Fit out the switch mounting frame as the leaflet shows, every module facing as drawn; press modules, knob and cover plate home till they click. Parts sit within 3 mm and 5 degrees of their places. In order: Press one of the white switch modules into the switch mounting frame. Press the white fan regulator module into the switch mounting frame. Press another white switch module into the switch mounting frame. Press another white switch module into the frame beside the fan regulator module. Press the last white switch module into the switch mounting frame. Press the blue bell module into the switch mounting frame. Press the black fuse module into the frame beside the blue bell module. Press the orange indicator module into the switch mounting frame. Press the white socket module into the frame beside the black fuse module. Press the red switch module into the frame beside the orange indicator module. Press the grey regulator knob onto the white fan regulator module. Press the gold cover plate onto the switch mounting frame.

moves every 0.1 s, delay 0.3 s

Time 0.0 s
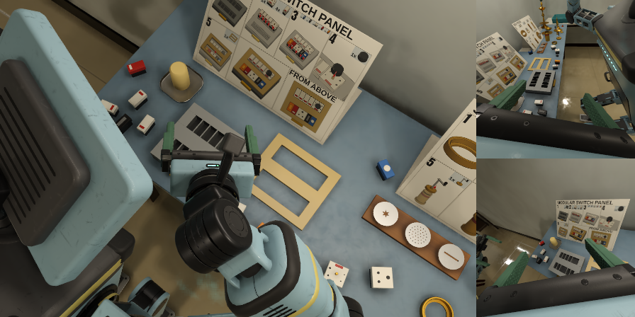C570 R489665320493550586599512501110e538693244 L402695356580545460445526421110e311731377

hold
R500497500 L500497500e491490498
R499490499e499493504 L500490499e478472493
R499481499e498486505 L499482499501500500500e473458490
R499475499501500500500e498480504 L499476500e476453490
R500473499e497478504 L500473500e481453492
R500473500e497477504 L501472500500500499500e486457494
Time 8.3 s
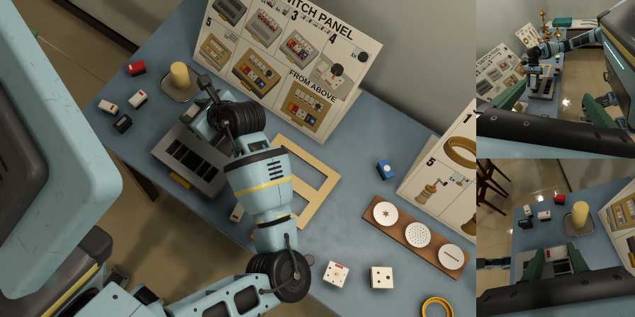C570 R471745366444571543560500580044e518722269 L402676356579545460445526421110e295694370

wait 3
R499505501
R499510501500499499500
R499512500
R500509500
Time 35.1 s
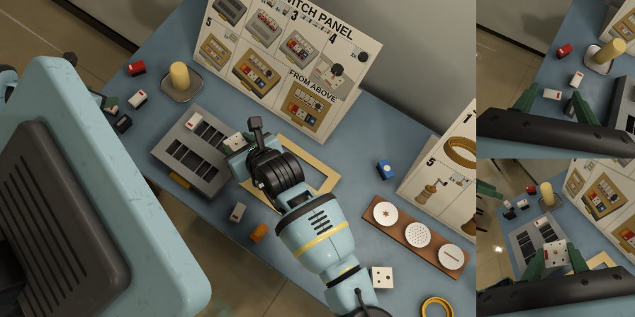C570 R496740347457571556580500560044e548701246 L416750379523584549591500458065e327692353

R496508503501489500500
R499506501500494500500
R500504500
hold
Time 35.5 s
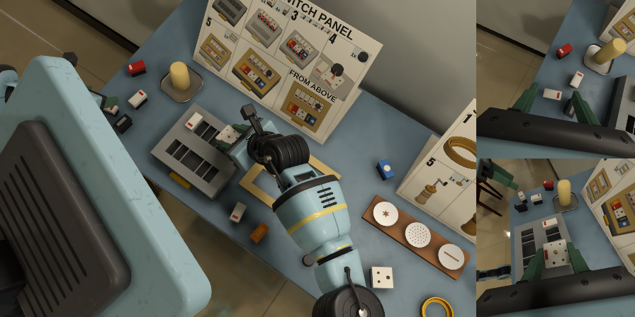C570 R493744350446570546565500576044e545704251 L416750379523584549591500458065e327692353

hold
hold
hold
hold
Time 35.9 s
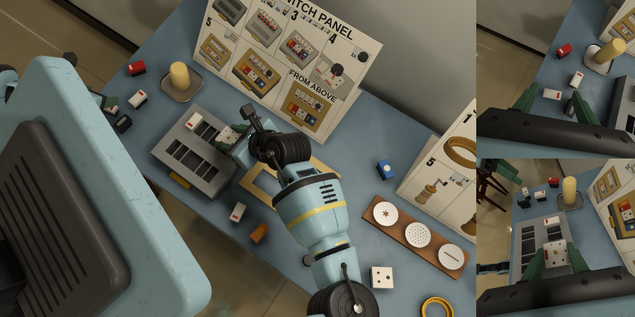C570 R492746351444570543561500579044e543705253 L416750379523584549591500458065e327692353

R499502500500499499500
R497505500
R497509500
R499512500
R500511500
R501508500
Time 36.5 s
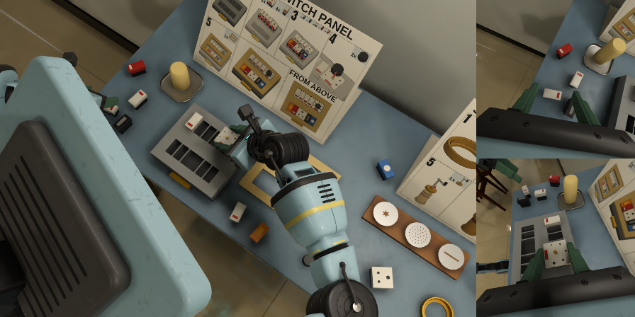C570 R491747351444571543560500580044e543706253 L416750379523584549591500458065e327692353

R501506500
R500505500
R500505500
R500505500
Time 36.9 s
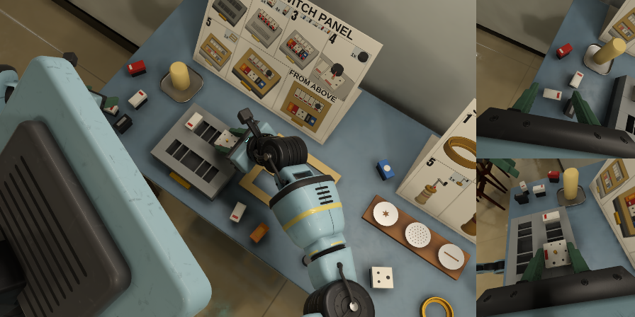C570 R491752351444571543560500580044e542708253 L416750379523584549591500458065e327692353

R500503500
hold
hold
R500504500
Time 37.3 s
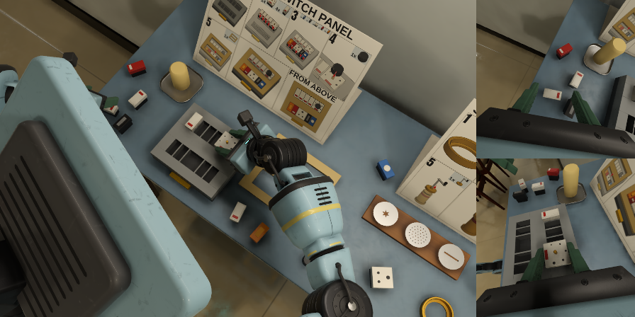C570 R491754351444571542560500580044e542709253 L416750379523584549591500458065e327692353

R500507500
R500508500
R500506500
R500506500
R500506500
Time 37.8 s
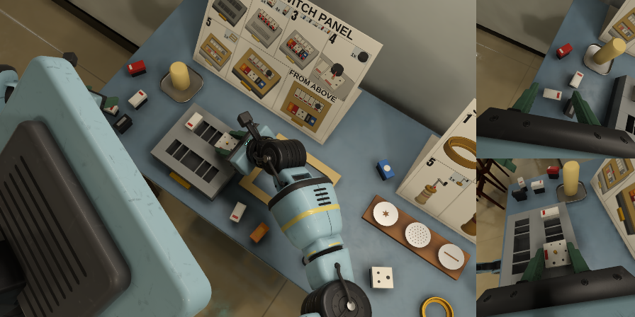C570 R491755351444571543560500580044e541710253 L416750379523584549591500458065e327692353

R500506500
hold
hold
R500503500
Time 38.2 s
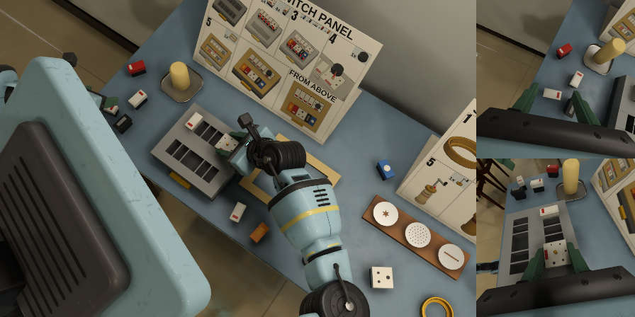C570 R491757351444571543560500580044e541711253 L416750378523584550591500458065e327692353

R500499500
hold
hold
hold
hold
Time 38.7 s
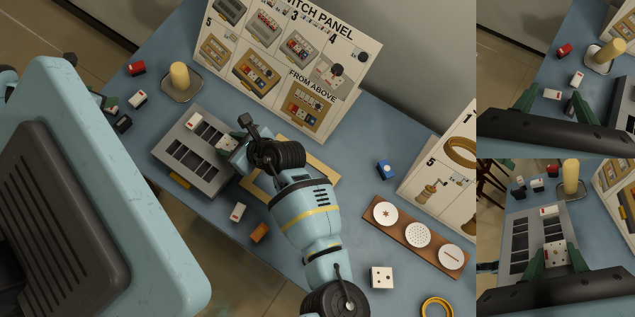C570 R491757351444571543560500580044e541711253 L416750379523584549591500458065e327692353

R500499500500500499514
R500499500500500499513
R500500499500500500500
hold
R500500500
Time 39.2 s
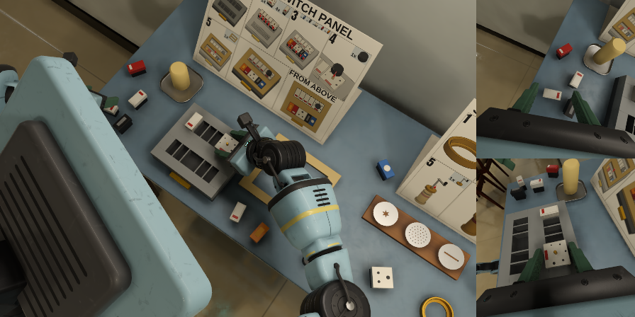C570 R491756351444571543560499580057e541711253 L416750379523584549591500458065e327692353

hold
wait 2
L500514500500501500500
L500526500e503505501
L500527500
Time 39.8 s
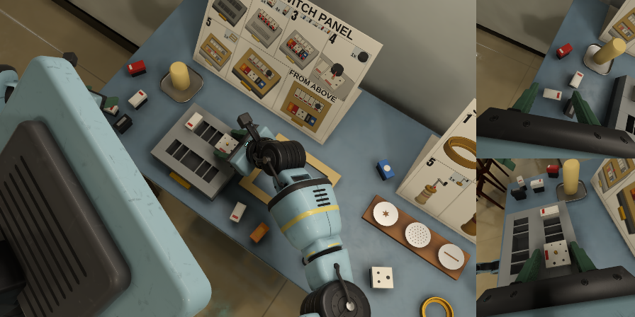C570 R491756351444571543560499580057e541711253 L416750379523584549591500458065e327692353

L500521500
L499516499
L500510500
L500505500
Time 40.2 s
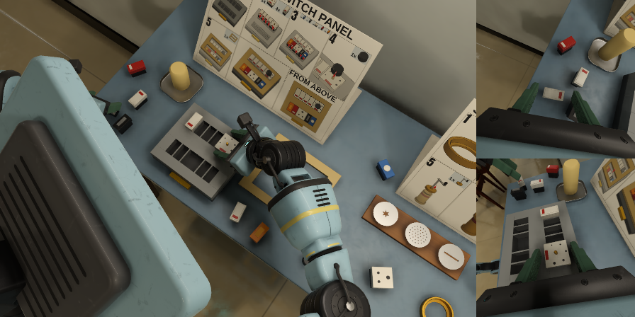C570 R491756351444571543560499580057e541711253 L416758379523584549591500458065e328694353

hold
hold
L500500500500500500460
L500500500500500500460
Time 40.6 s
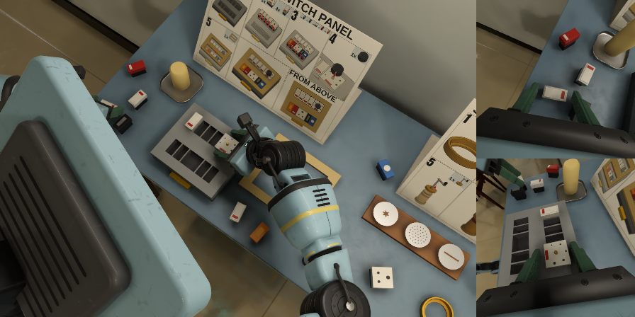C570 R491756351444571543560499580057e541711253 L416763378523584549591500458065e329696353

L500500500500500500460
L500500500500500500460
L500499500500500500490
L500493500500500500490
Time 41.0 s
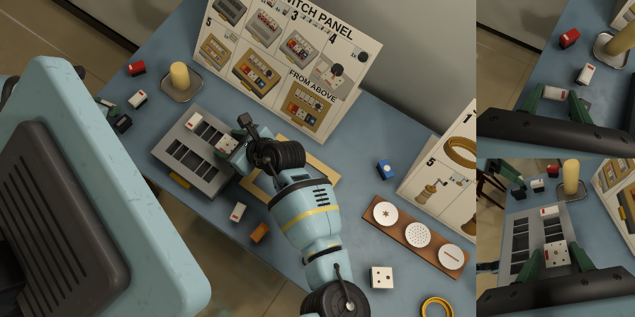C570 R491756351444571543560499580057e541711253 L416764378523584549591500458045e329696353

L500485500500500500490
L500476500
L500471500
L500480500
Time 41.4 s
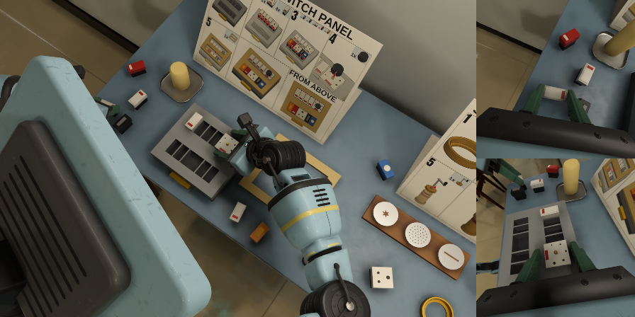C570 R491756351444571543560499580057e541711253 L416762378523584549591500458044e329696353

hold
hold
hold
hold
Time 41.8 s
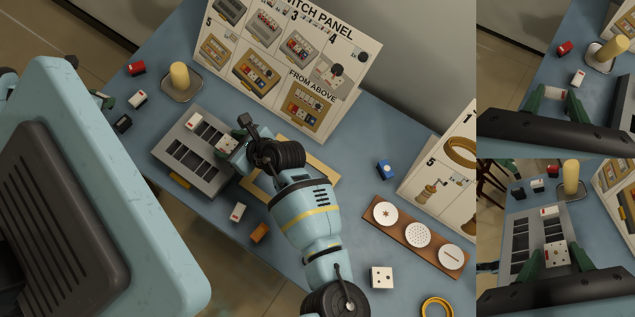C570 R491756351444571543560499580057e541711253 L416752378523584549591500458044e327692353

R501491500 L502493499500505500500
R501481498 L505487498500510500500
R503472488500498500500 L509485497500514500500
R504470476499496499500e516481484 L514487496500517500500
R506478464499495498500 L518489495500518500500
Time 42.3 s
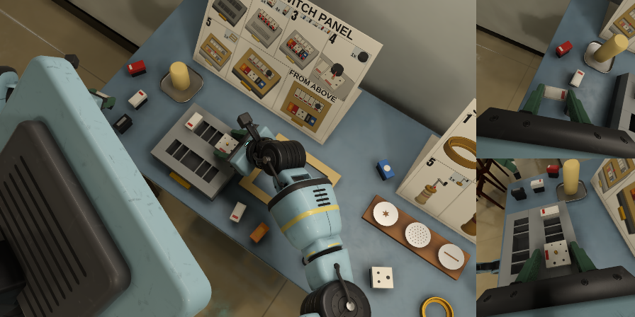C570 R491755351444571543560500580057e541710253 L417751378525584548589500455044e327692353

R507488455499494499508 L521491494500517500500
R508495452498494499500 L523493493500517500500e510496507
R508497452498495499500 L525494492501518499500
R507501451499495499500 L526495492500518499500
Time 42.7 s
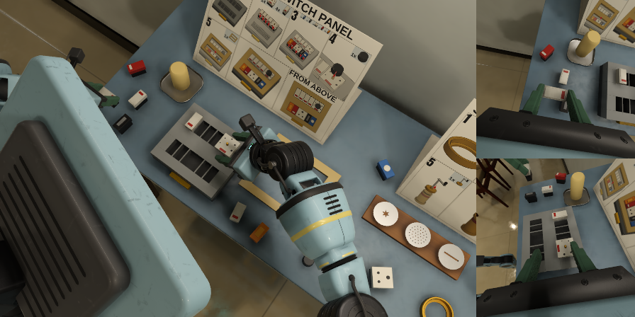C570 R493744341443572540556499583057e548703246 L422745377535584541576500435044e326690352

R507506454499494499500 L527496492500517500500
R505515468498495499500 L529496491500517500500
R503520484499497499500 L529496491500517500500
R501514494499498499500 L529497492500518500500
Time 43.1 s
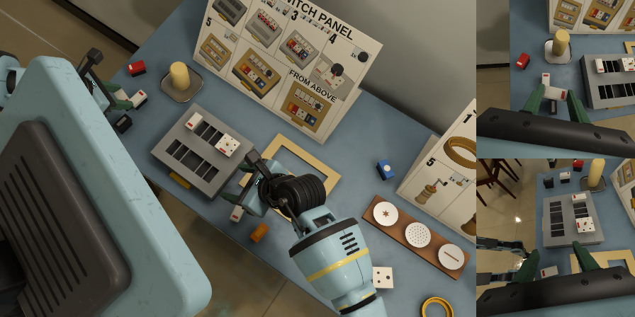C570 R496742319442574534550499587065e554701228 L433743373545584530556500417044e331689355

R500504498 L530497491500518500500
L530496490500517499500e525499509
L530497490500517499500e525497509
L529498491500517500500
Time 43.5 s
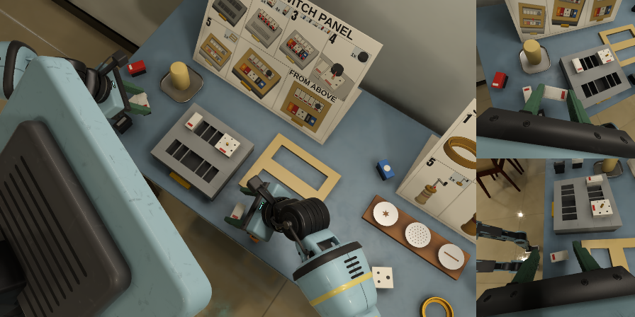C570 R498749310442575530545500589065e555703221 L446741369551584517532500405044e340690360

L528498491500517500500
L527497491500518499500
L526499491500518499500
L526500492501517500500
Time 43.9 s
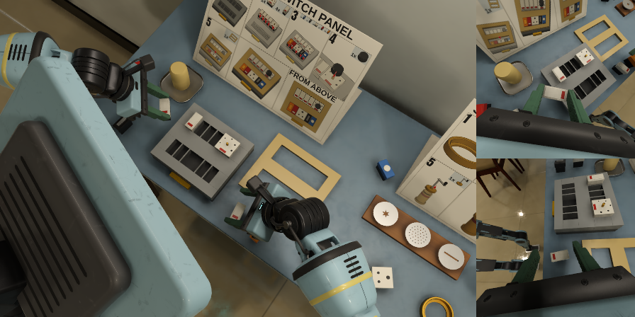C570 R498749310442576530545500589065e555703221 L459740365554584503506500400044e352689364

L524500492501517500500
L522502492500517500500
L519504493500517500500
L517507494500517500500
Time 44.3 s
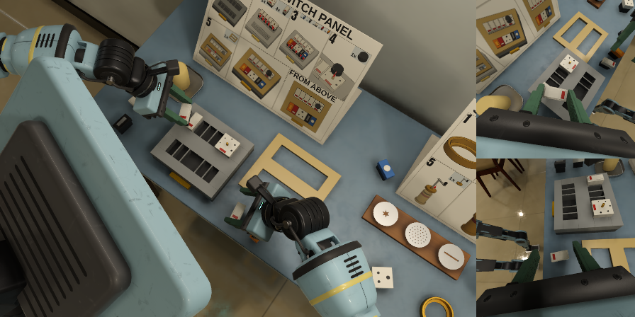C570 R498749310442576530545500589065e555703221 L470740361554584489478500402044e364691366

L513509495500517500500
L508511497500514500500
L504510499501510499500
R499500500 L501507500501506499500
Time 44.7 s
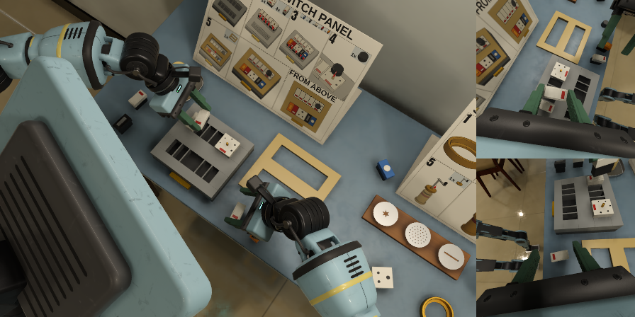C570 R498749310442576530545500589065e555703221 L480742357548584473451500413044e378694366

L500504500500502500500
hold
hold
hold
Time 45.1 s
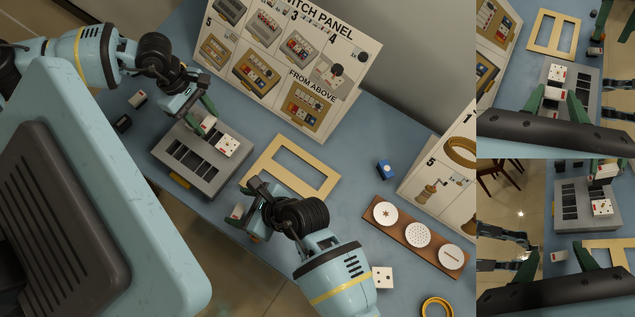C570 R498749310442576530545500589065e555703221 L481746357544584467439501420044e381697365

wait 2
L500506500500501501500
L500511500500501502500
L500514500
L500513500
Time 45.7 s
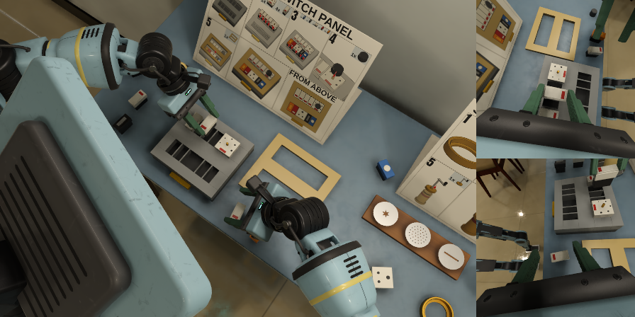C570 R498749310442576530545500589065e555703221 L482746357544584467439501420044e381697365

L499511499
L499508500
L500505500e501498500
L501505500
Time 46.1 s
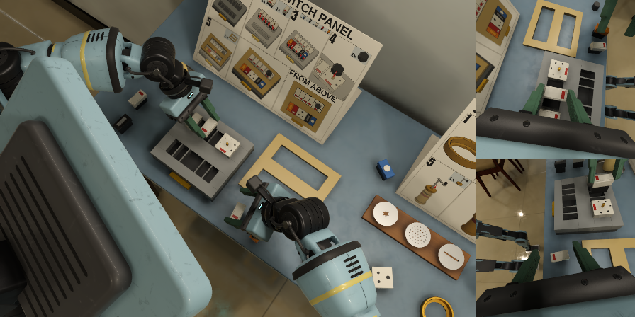C570 R498749310442576530545500589065e555703221 L482751357542584467439499421044e382699364

L500505500
L500506500
L500503500
hold
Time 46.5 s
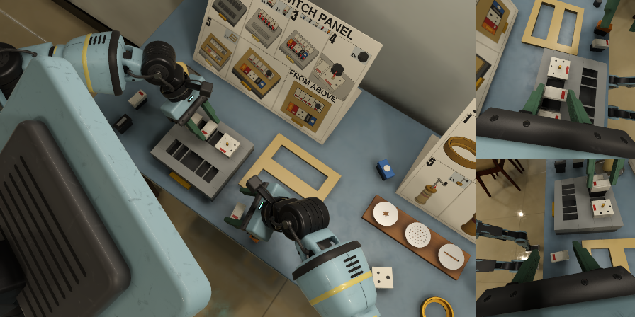C570 R498748310442576530545500589065e555703221 L481754357542584467439500421044e382699364

hold
L500505500
L500509500
L500511500
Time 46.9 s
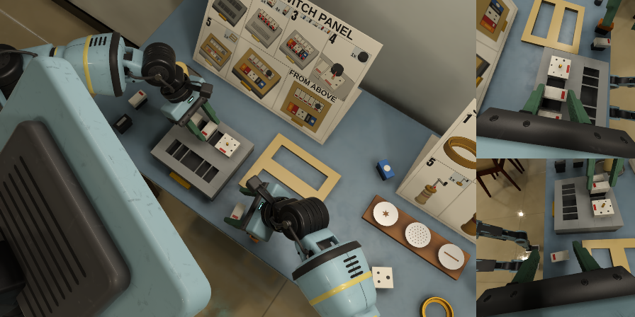C570 R498749310442576530545500589065e555703221 L481755357543584467439500421044e382700364

L500511500
L500512500
L500514500
L500512500
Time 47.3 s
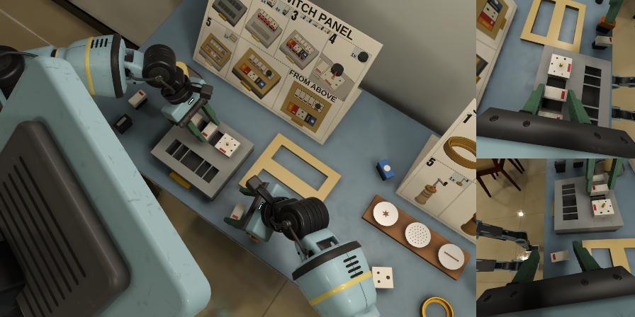C570 R497748310442576530545500589065e555703221 L481757357543584467439500421044e382701364

L500513500501500501500
hold
hold
L500506500
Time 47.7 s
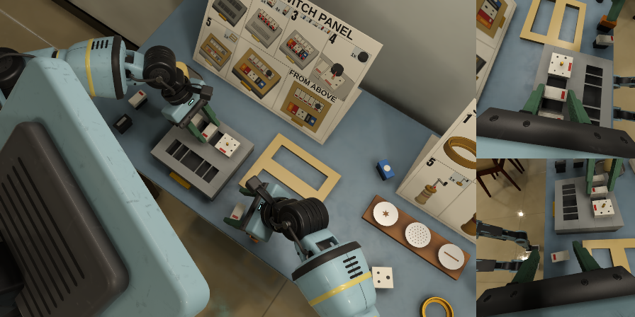C570 R497748310442576530545500589065e555703221 L481758357543584466439500421044e382702364

L500500500
R501500501 L500499500
hold
hold
L500499500500500500514
